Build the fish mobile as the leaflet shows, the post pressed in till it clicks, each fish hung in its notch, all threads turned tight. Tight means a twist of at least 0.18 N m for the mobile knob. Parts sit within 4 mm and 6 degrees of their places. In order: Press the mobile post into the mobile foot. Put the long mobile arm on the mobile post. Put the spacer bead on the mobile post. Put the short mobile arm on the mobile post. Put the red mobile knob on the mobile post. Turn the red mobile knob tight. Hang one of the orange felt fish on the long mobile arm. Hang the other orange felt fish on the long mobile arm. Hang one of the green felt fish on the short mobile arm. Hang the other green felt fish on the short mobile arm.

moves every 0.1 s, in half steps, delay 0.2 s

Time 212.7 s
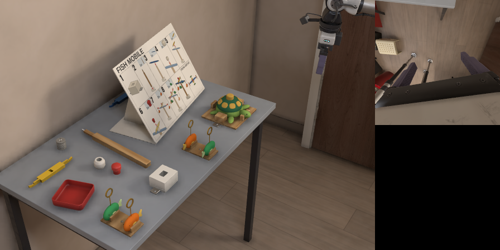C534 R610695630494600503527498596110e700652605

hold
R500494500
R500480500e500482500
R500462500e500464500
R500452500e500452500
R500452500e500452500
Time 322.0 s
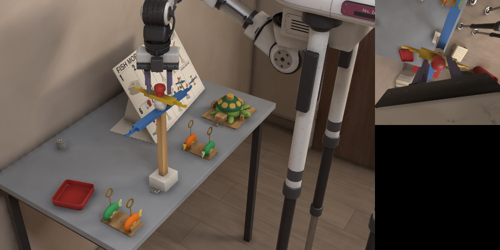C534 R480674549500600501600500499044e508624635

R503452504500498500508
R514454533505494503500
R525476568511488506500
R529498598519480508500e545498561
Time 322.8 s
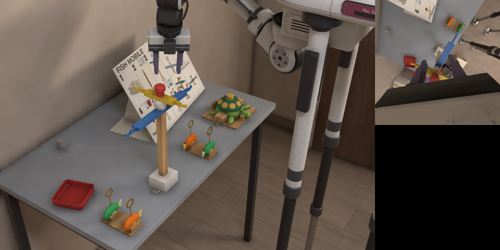C534 R486668573491598515598506517052e521621649

R528512604525474509500e564514558
R527510585521480507500e558516552
R525510568515486506500
R522508548508492502500
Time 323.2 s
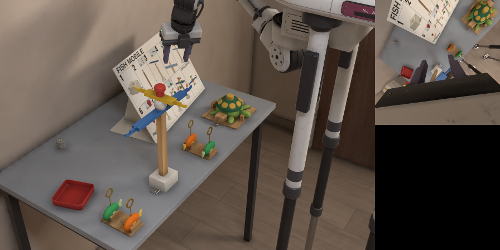C534 R491670593481594529593508535052e533624661

R517508532
R509504516
R503502506
R502500501
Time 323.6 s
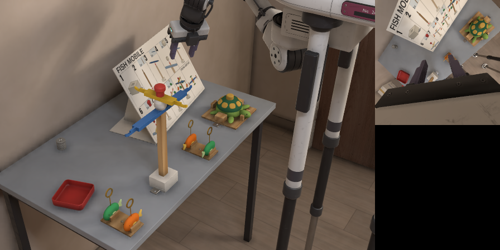C534 R494671601479593531592508539052e540626667

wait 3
B498501501
B491504503
B481508507
B470513511
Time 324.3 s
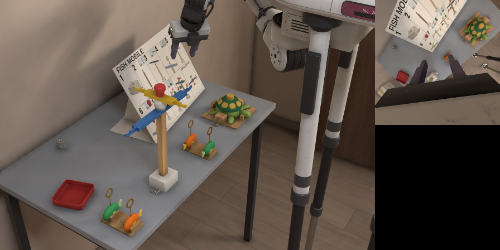C534 R494671601479593531592507539052e540626665

R502498496502500501500 B460518514
B451522517
B445524519
B439526521
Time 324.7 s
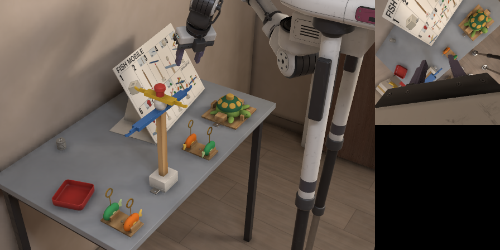C534 R500671585478593531591507542052e545626648

B436528522
B433529523
B433529524
B435528523
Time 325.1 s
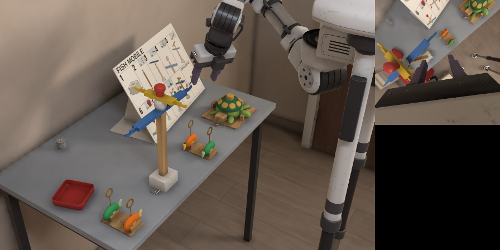C534 R514671554476593530588507547052e554626620

B439526522
B444524520
B450522518
B458519515
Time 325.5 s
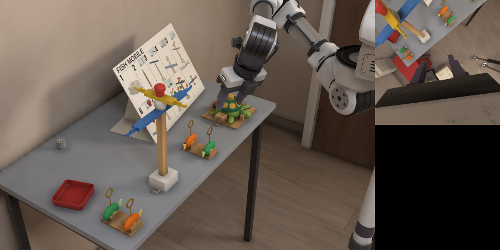C534 R529671523474592528585507553052e565626592

B467514512
B478510508
B488505504
hold
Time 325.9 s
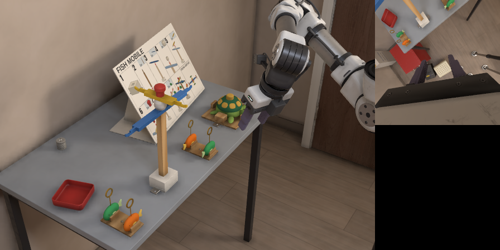C534 R540671504473592527583507556052e572626577

hold
hold
hold
hold
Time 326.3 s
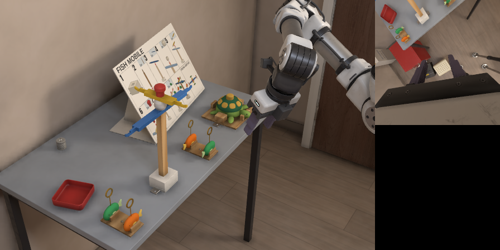C534 R541671503473593527582507556052e573626576

R494514519
R483530543
R474546568502498501500e549528547
R467552582505494503500e570516552
